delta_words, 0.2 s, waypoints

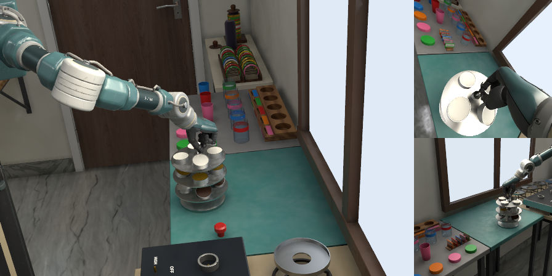R -86 766 1425, -5 100 7, 73 -1 68, 0, tips 10 45 120, 17 51 123, 6 44 65, -10 42 58, -21 41 53. Base. Camera 1745, -4 46 89, 100 9 0

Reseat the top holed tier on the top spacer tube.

R left 3 down 3 near 2 tipaway 0t505495505i498509503m500500509r500498508l501499507 B500500500
